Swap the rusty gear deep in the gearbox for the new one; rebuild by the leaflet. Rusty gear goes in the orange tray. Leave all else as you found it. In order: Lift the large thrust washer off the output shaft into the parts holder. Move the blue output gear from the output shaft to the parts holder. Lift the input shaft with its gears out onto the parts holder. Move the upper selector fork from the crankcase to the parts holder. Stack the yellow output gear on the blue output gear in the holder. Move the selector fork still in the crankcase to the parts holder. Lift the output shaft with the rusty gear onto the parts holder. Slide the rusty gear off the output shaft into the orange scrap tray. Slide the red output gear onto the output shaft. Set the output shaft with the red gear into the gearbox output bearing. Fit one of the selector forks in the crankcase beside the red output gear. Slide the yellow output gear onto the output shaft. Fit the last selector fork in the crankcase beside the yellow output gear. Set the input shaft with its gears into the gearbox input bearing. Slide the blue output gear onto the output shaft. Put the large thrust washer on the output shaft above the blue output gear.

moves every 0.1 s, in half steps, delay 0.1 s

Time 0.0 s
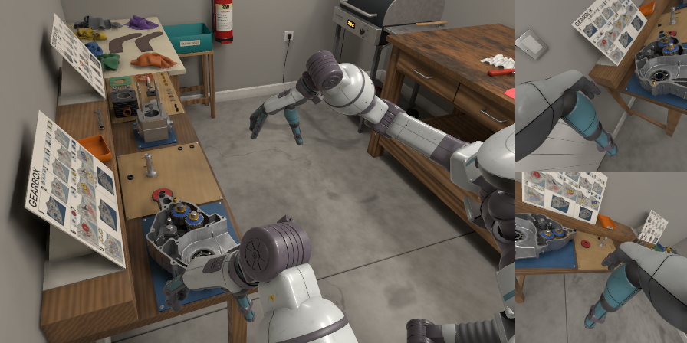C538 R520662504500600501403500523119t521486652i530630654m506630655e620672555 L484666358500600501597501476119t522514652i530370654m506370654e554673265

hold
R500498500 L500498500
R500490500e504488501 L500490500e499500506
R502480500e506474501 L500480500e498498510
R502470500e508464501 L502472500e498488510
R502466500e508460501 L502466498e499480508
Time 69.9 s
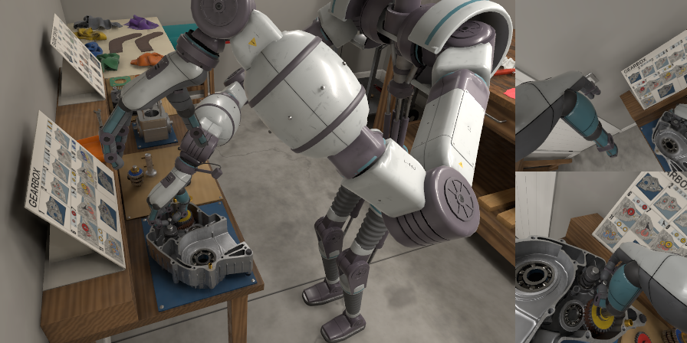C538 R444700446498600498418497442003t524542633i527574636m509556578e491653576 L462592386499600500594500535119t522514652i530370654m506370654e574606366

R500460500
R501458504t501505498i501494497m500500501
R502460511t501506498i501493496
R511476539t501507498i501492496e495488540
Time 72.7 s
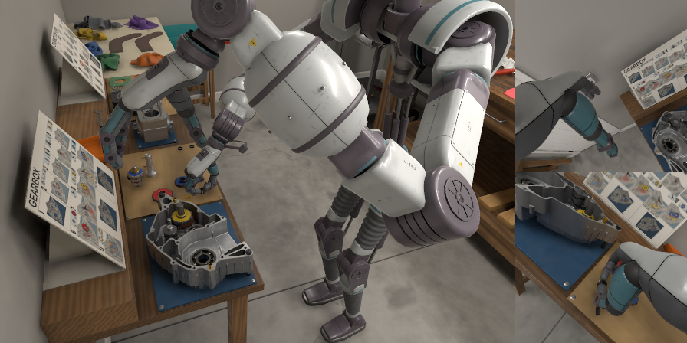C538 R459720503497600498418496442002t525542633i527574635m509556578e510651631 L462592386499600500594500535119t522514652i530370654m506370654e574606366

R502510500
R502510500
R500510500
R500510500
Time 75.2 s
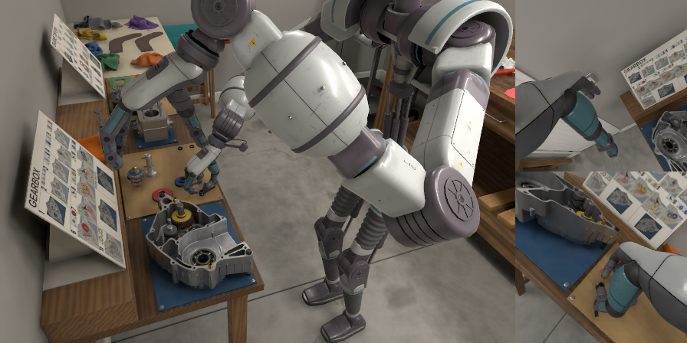C538 R459717503497600498418496442012t524535633i526581636m509554592e510651631 L462592386499600500594500535119t522514652i530370654m506370654e574606366

R500450500
R500470500
R500486500
hold
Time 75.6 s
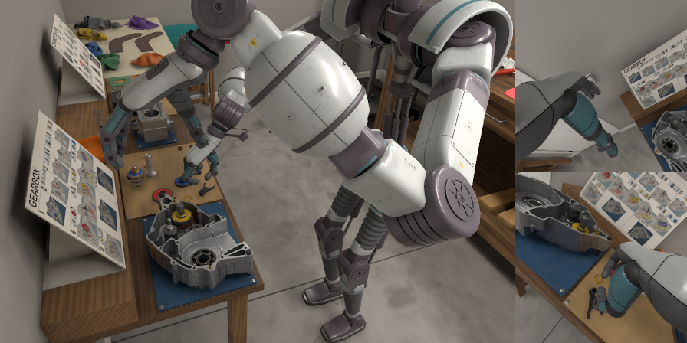C538 R459707503497600498418496442012t524535633i526581636m509554592e508648632 L462592386499600500594500535119t522514652i530370654m506370654e574606366

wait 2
Rt500498503i499504504m500500503
Rt501487513i499517515m499502521
Rt500470520i501534519m497526548
Rt499461514i503538511m497554552
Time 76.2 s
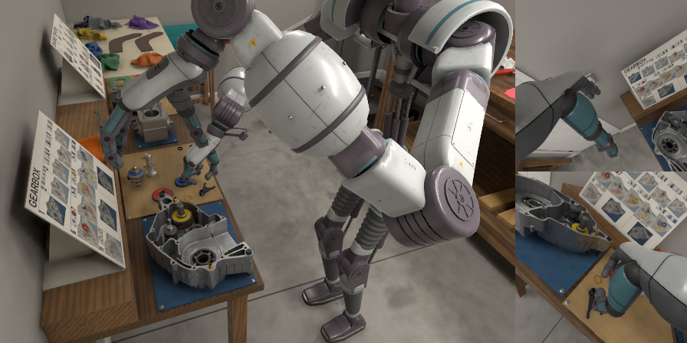C538 R459707503497600498418496442019t524531639i525588643m509554600e508647632 L462592386499600500594500535119t522514652i530370654m506370654e574606366

Rt498468504i505528501m499564536
Rt498482499m500543514
Rt498491498m500526501
hold
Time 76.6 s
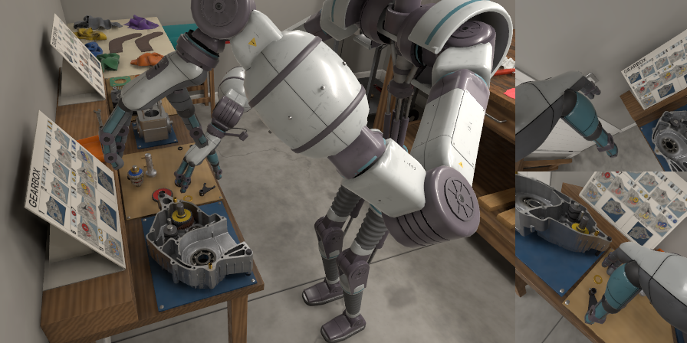C538 R459707503497600498418496442113t523490653i529628654m506619656e508647632 L462592386499600500594500535119t522514652i530370654m506370654e574606366

Rm500506499
Rt500499500
hold
R500498500t500508502i500495501m500499500
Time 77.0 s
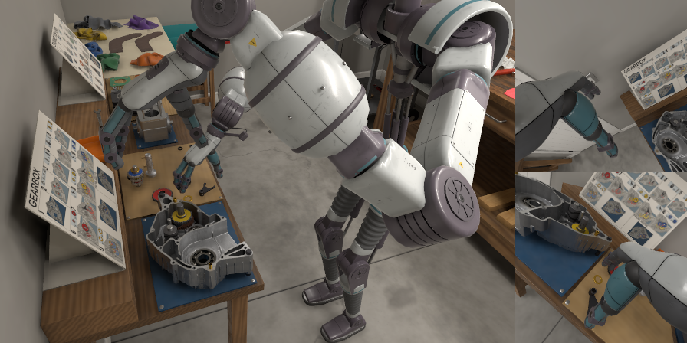C538 R459707503497600498418496442119t521486651i529629653m506630654e508647632 L462592386499600500594500535119t522514652i530370654m506370654e574606366

R500486500t500511502i500492501m500495500
R500468500t500512501i500490501m500492500e489484504
R499444496t500510500i501490500m500490500e481476503
R499424494t500510500i501490500m500490500
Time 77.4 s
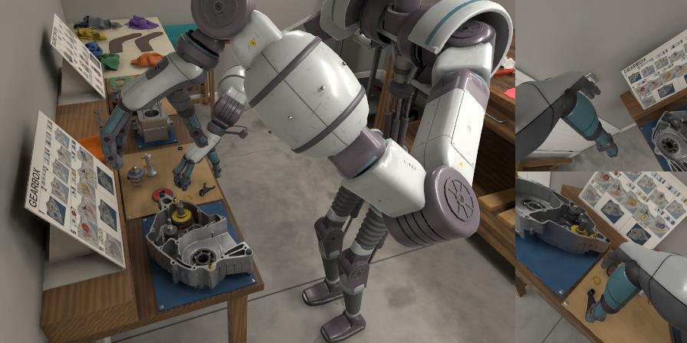C538 R459703503497600498418496442102t521498654i529619655m506624655e506645633 L462592386499600500594500535119t522514652i530370654m506370654e574606366

R497420481t500510500i500490500m500490500
R496430467500496500500t500511500i500490500m500490500
R494454464502484498500t500511500i500490500m500489500
R495474473506470499500t500510500i500490500m500489500
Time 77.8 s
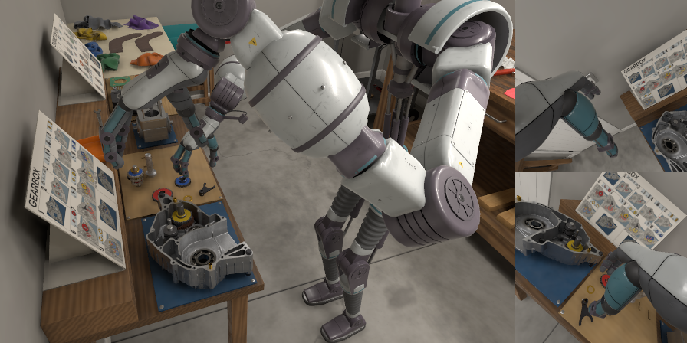C538 R458688498497600498420496440076t521511654i530605655m506610654e501641629 L462592386499600500594500535119t522514652i530370654m506370654e574606366

R496488479506464499500t500507500i500495500m500489500
R497492481506462499500t500501500i500495500m500495500
R496490479504462499500t500501500m500495500e474472487
R496492475504464499500m500499500e473472483
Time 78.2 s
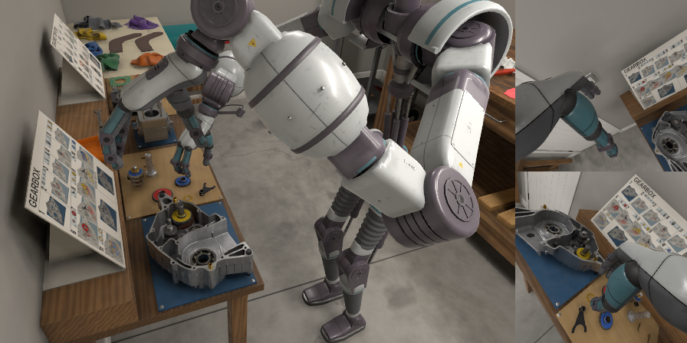C538 R457685494497600502438500422059t521518654i530597655m506599655e496636626 L462592386499600500594500535119t522514652i530370654m506370654e574606366

R497494473506464499500t500499500e474478477
R495496471506464499500t500500499m500499500
R494496466506464499500t500507499i500495499m500497499
R496498465504462499500t500501500i500499500m500499500
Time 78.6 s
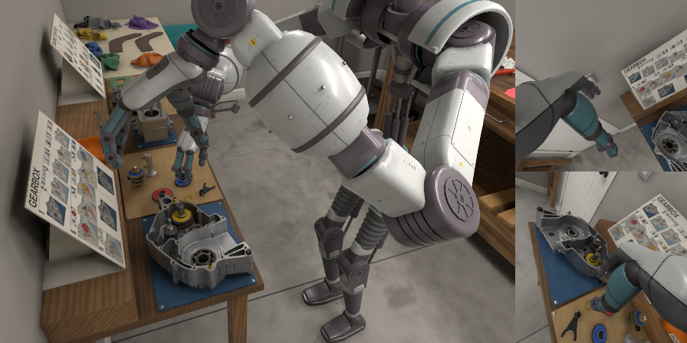C538 R456684488496600506461504408057t522519653i530595655m506597655e490633620 L462592386499600500594500535119t522514652i530370654m506370654e574606366

R496498465504462499500t500500501i500501500m500499500
R494498464506464499500t500498500
R494498464506464499500
R496498465506464499500
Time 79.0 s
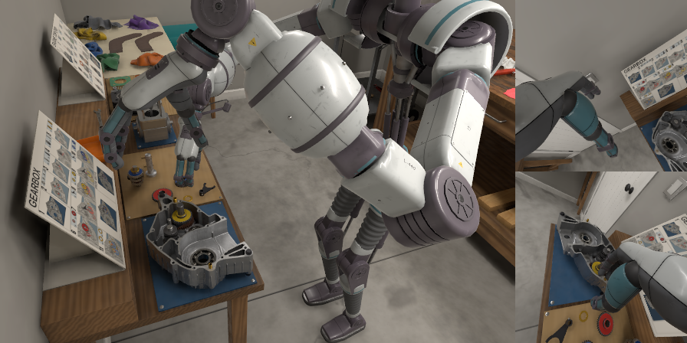C538 R455683481495599509487508401054t521520653i530595654m506596654e485631610 L462592386499600500594500535119t522514652i530370654m506370654e574606366

R496498467506464499500
R496498465506464499500
R496498465506464499500
R496498465506464499500
